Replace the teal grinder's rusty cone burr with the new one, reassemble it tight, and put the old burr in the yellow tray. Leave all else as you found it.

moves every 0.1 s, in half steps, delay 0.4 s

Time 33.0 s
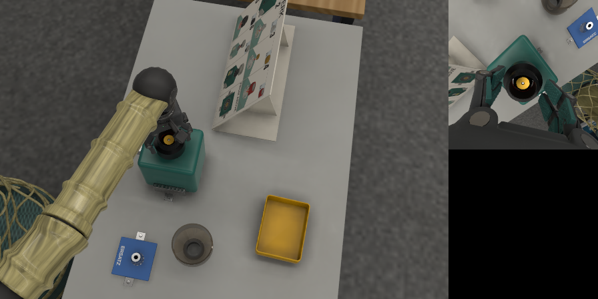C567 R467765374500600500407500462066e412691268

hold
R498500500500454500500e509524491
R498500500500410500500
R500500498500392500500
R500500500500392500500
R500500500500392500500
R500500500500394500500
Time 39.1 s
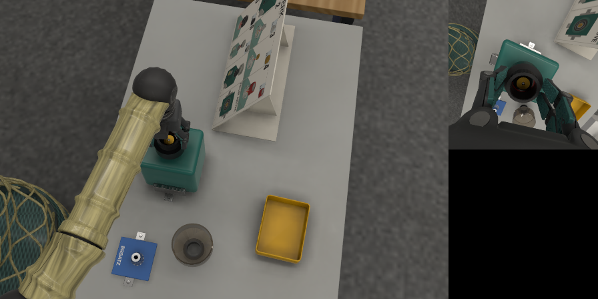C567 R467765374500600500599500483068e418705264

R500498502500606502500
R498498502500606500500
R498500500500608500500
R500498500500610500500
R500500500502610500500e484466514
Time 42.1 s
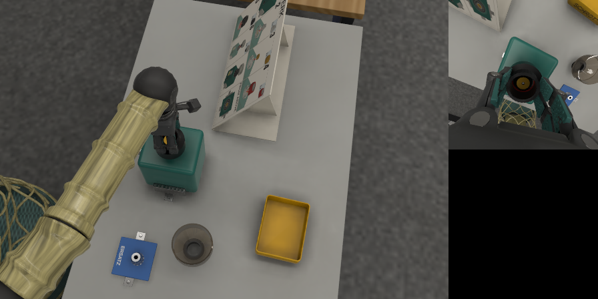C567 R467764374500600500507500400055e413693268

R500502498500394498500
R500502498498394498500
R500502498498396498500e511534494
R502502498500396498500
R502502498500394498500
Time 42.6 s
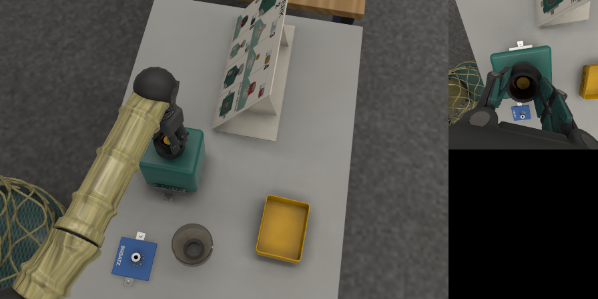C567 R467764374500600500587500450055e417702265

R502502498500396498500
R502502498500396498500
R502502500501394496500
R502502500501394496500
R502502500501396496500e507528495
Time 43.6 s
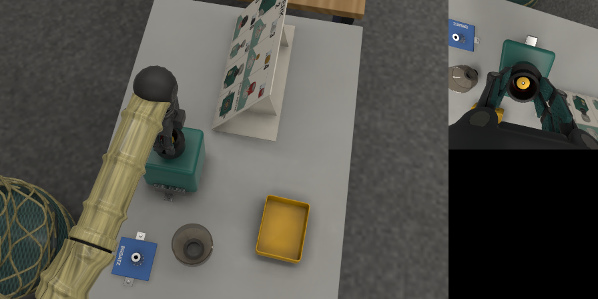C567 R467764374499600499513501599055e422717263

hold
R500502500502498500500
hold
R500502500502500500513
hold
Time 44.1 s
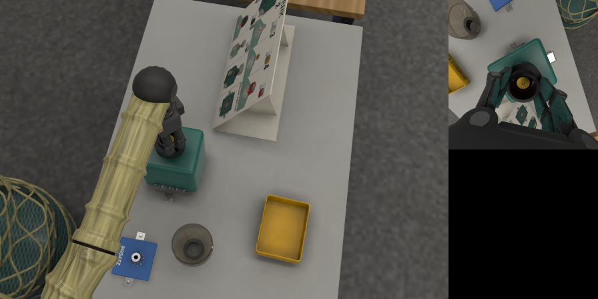C567 R467764374500600500443500582055e423721263

hold
hold
R500498502500510500500
R500500502500548500500e500496502
R500500500500586500500
R500500500500602500500
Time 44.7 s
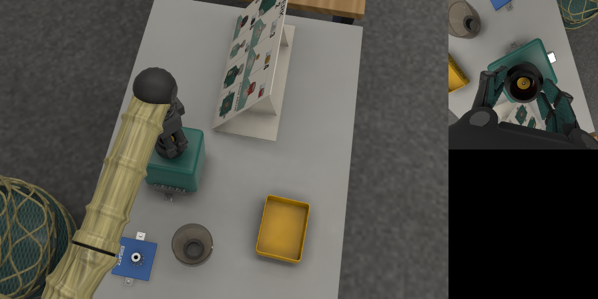C567 R467764374500600500442500582068e423721263

R500498500500604500500
R500498502502604502500
R500498500502606500500e494482497
R500500500500604500500
R500500500500606500500
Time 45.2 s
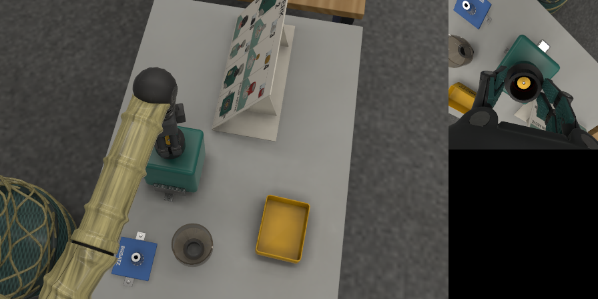C567 R467764374500600500492500600068e422719263

R500498502500606500500
R500498500502604500500
R500498500502604500500
R498500498500604502500
R498500500500606502500e491478503
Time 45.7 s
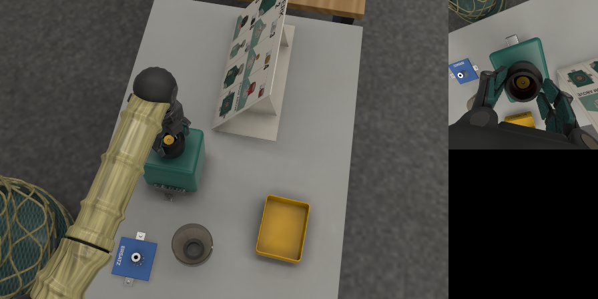C567 R467764374500600500578500562068e420712263

R500500500500606500500
R500498500500604500500
R500498500500604500500
R498498502500604500500
R500500500502604500500
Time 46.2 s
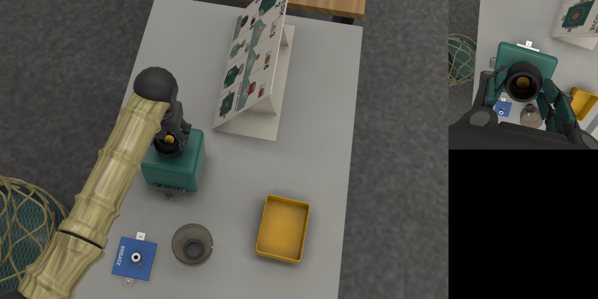C567 R467764374500600500595500470068e418705264

R498500500502606500500
R498498500500608500500e486466510
R498498502500610500500
R500500502500608500500
R500500500500610500500
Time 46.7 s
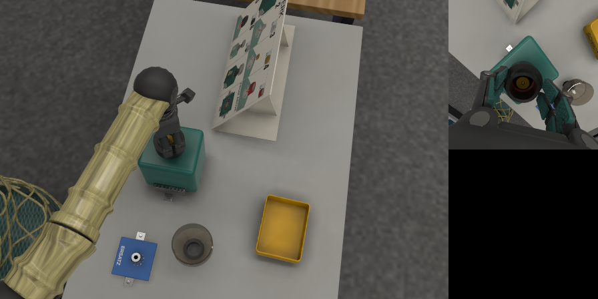C567 R467764374500600500528500404068e415696266

R500498500500610500500
R500498502500596500500
R500498502500556500500
hold
hold
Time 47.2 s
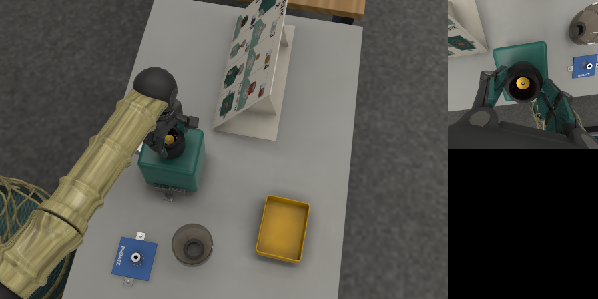C567 R467765374500600500433500425068e410686270

hold
R498500500500500500480
hold
R500500500
hold
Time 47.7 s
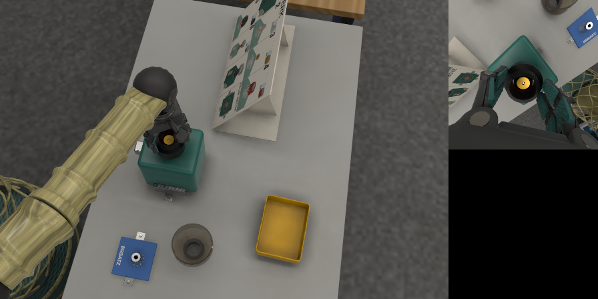C567 R467764374500600500407500462068e407681273

R500500500500486500500
R500500500500444500500
R500500500500406500490
R500500500500392500500
R500500500500390500500e523548479
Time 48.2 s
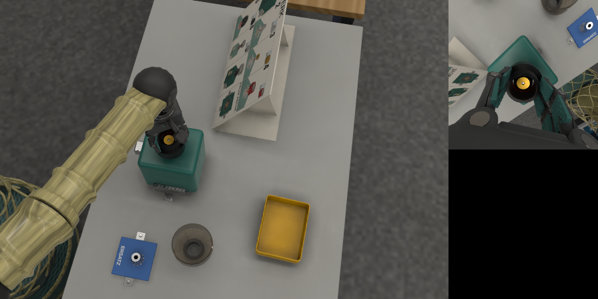C567 R467764374500600500407500463055e407681273

R500500500500390500500
R500500500500390500500
R500500500500392500500
R500500500498394498500
R500500500498394498500
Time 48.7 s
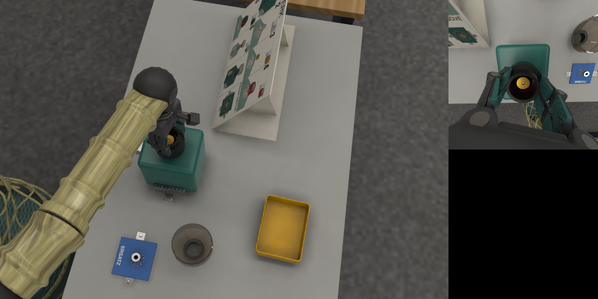C567 R467764374500600500461500408055e412690268

R500500500500394498500
R500500498500396498500e513536492
R500500498498396498500
R500500498500396498500
R500500500500396498500
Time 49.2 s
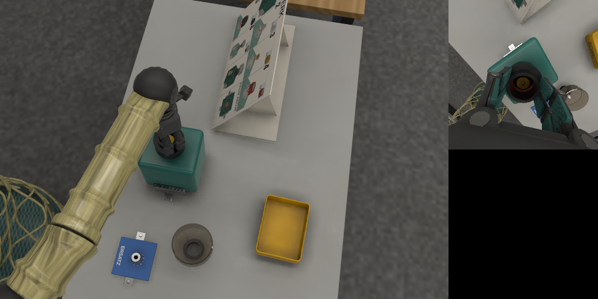C567 R467764374500600500557500418055e416699265

R500500500500394498500
R500500500500394498500
R500500500501394496500e509530493
R502500500501394496500
R502500500501396496500
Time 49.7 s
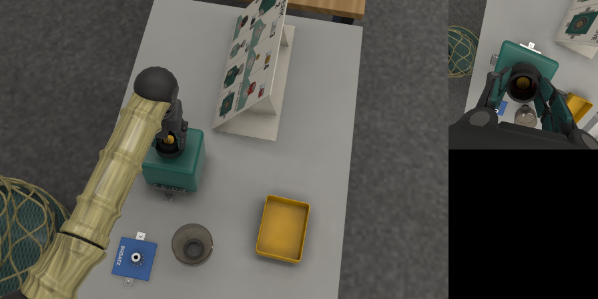C567 R467764374499600500600501500055e419708264

R502500500502396498500
R500500500502394498500
R500500500502394498500
R500500500502396498500e507528495
R500500500502396498500
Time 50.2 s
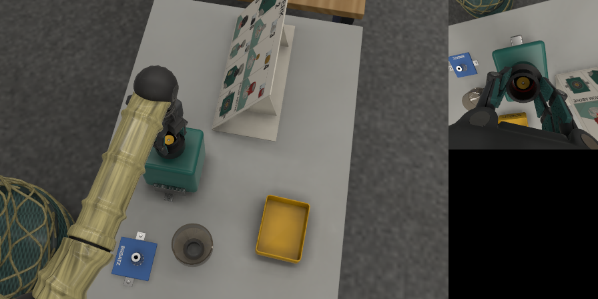C567 R467764374499600499555501583055e421715264

R500500500502412498500
R500500500502450498500
hold
R500500500502498500500
hold
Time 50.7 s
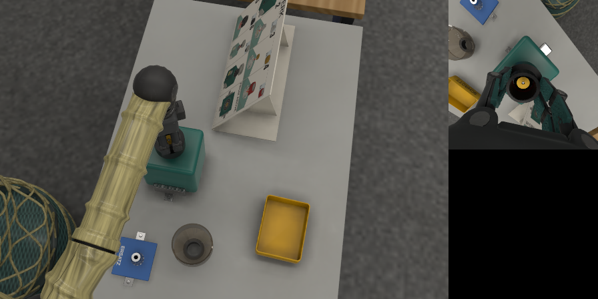C567 R467764374500600499462501592055e423721264

hold
R500500500502502500513
hold
hold
R500500502502500500500
R500500502502516500500
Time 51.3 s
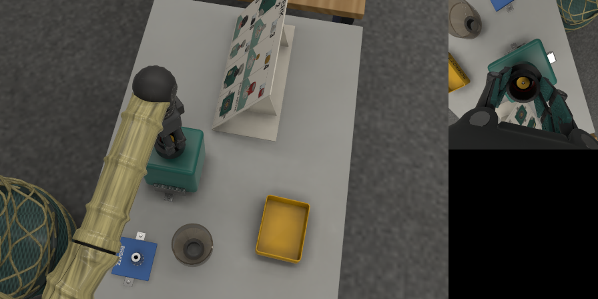C567 R467764374500600499442501582055e423722263

R500500502500556500500
R500500500500590500500
R500498502500604500500e496484501
R500498500500606500500
R500500500500604500500
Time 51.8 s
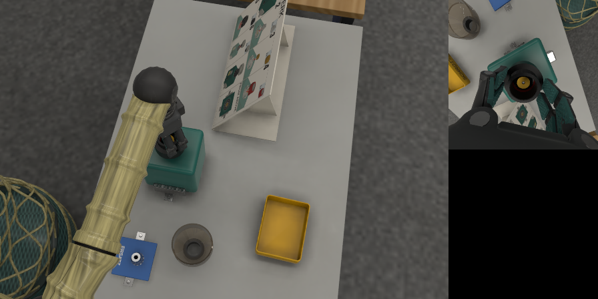C567 R467764374500600500446500584068e423722263

R500498500502604500500
R498500500502604500500
R500500500502604502500
R500500500500606502500e493480503
R500498500500606500500
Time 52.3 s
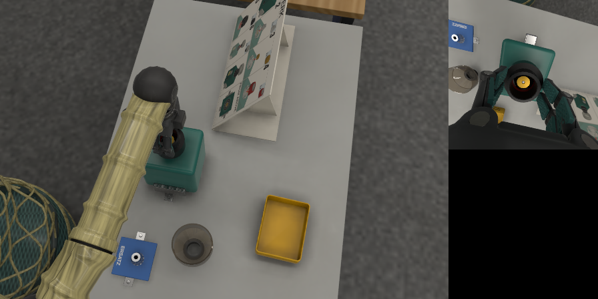C567 R467764374500600500534500594068e422716263

R500498500500606500500
R498498500500606500500
R498500500500604500500
R500500500502604500500
R500498500502604500500e491476503
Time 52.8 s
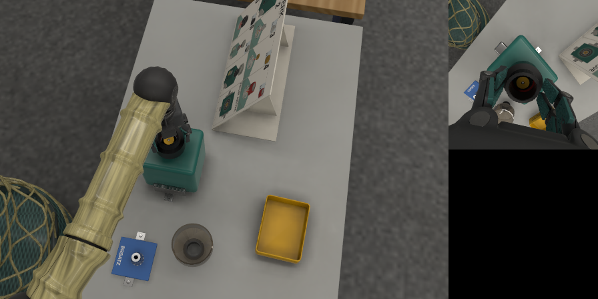C567 R467764374500600500597500524068e420710264

R500498500500606500500
R500500500500606500500
R498500500500604500500
R498498500500604500500
R500498502502608500500
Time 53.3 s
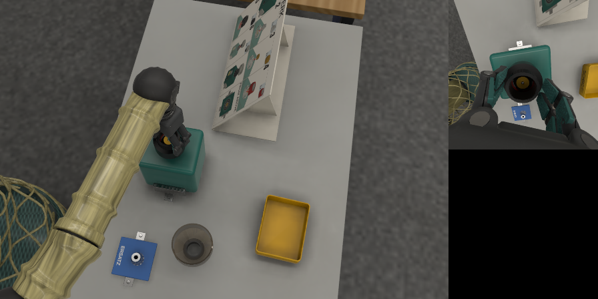C567 R467764374500600500574500433068e417702265

R500500502502610500500
R498500500500610500500
R498498500500610500500e481464515
R498498502500610500500
R500500502500590502500
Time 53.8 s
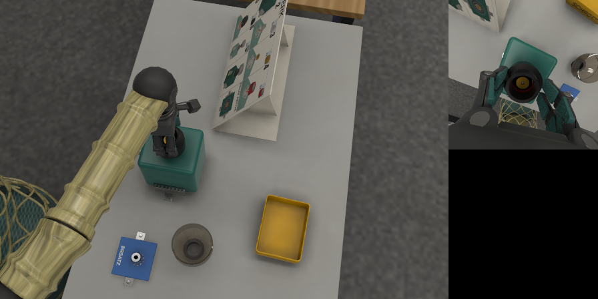C567 R467764374500600500485500401068e413692267

R500498500500546500500
R500498500500512500500
R500500498
hold
R500500502500500500480
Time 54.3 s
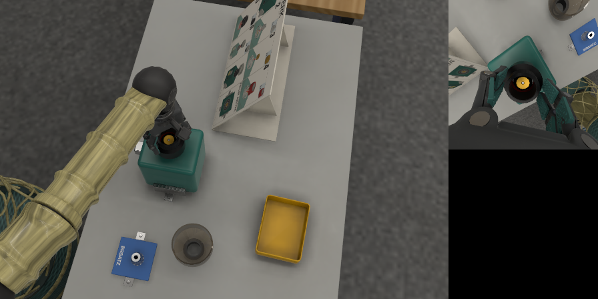C567 R467764374500600500410500457068e408683272

hold
hold
hold
hold
hold
